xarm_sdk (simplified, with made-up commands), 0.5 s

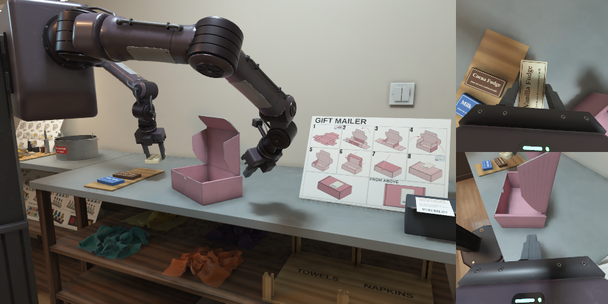R 529 -235 111, 5 74 -67, 100 -2 6, 0. L 455 252 103, 30 25 -92, 68 -73 2, 54. Base. Camera -149 -1012 378, 60 78 -19, 79 -61 -2
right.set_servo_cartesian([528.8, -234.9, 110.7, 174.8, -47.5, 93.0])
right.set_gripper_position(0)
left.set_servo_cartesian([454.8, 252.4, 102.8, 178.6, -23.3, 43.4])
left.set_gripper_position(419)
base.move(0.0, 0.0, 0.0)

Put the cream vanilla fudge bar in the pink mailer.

right.set_servo_cartesian([528.4, -234.4, 111.2, 174.8, -47.5, 92.9])
left.set_servo_cartesian([462.2, 139.9, 120.6, 179.8, -25.8, -1.5])
left.set_gripper_position(342)
base.move(0.0, 0.1, 0.0)
